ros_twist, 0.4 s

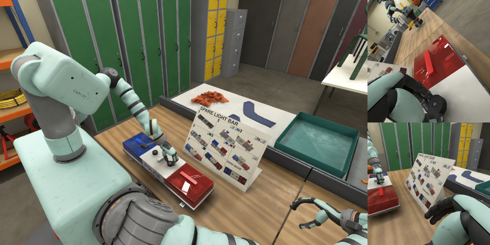R 441 -453 214, -46 54 -71, 76 64 0, 49, tips 12 8 105, 18 70 106, 3 70 105. L 384 89 107, 1 -1 -100, -30 95 -1, 15, tips 14 -25 104, 16 -58 106, 4 -47 104. Base. Camera -39 -415 806, 59 57 -57, 69 -72 -1

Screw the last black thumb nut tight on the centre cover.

right_twist: {linear: {x: 0.000, y: 0.000, z: 0.000}, angular: {x: 0.00, y: 0.00, z: 0.00}}
right_gripper: {position: 0.049}
right_thumb: {thumb_x: 0.000, thumb_y: 0.000, thumb_z: 0.000}
right_index: {index_x: 0.000, index_y: 0.000, index_z: 0.000}
right_middle: {middle_x: 0.000, middle_y: 0.000, middle_z: 0.000}
left_twist: {linear: {x: 0.010, y: 0.001, z: 0.003}, angular: {x: 0.00, y: -0.01, z: 0.00}}
left_gripper: {position: 0.000}
left_thumb: {thumb_x: 0.000, thumb_y: 0.000, thumb_z: 0.000}
left_index: {index_x: -0.001, index_y: 0.003, index_z: -0.001}
left_middle: {middle_x: 0.000, middle_y: 0.000, middle_z: 0.000}
cmd_vel: {linear: {x: 0.000, y: 0.000}, angular: {z: 0.000}}
